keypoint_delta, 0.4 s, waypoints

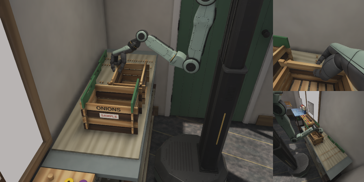R -129 757 1286, -17 90 -40, -93 -1 36, 7, tips 19 37 149, 21 75 150, 8 52 88, -13 48 79. Base. Camera 948, 0 58 81, 100 1 0

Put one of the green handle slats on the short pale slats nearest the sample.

R500494500496500502504500498t500502500i500499500m500501501r500501501 B500500500
